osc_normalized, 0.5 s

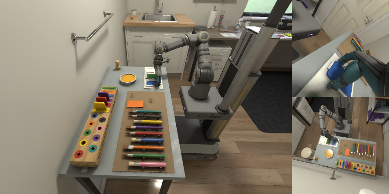R 372 -11 18, 8 1 -100, -2 100 0, 67, tips 13 0 105, 20 79 106, 6 79 106. Base. Camera 444 789 577, 1 -75 -66, -100 -2 1

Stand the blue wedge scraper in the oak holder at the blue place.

[-0.002, 0.003, -0.010, 0.000, 0.000, 0.000, -0.24, 0.000, 0.046, 0.000, 0.000, -0.031, 0.000, 0.000, -0.044, 0.000, 0.000, 0.000, 0.000]
